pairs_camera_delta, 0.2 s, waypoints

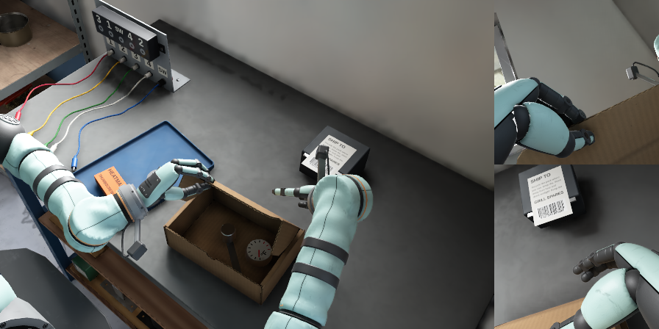R 86 62 970, -73 -2 68, 66 23 71, 70, tips 13 -2 105, 18 80 106, 3 80 105. L -71 30 867, 82 7 57, -31 88 35, 0, tips 14 -34 104, 18 -45 105, 4 -43 105. Base. Camera 928, 1 -65 -76

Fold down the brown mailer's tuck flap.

R: position x=-22 y=-6 z=+21 rotation rx=-1.7 ry=-8.9 rz=+0.0 grip=-1 thumb thumb_x=+0 thumb_y=+0 thumb_z=+0 index index_x=+0 index_y=+0 index_z=+0 middle middle_x=+0 middle_y=+0 middle_z=+0 | L: position x=+0 y=+0 z=+0 thumb thumb_x=+1 thumb_y=-18 thumb_z=-8 index index_x=-2 index_y=+13 index_z=-5 middle middle_x=+0 middle_y=+8 middle_z=-5 | base forward=+0 left=+0 turn_left=+0.0
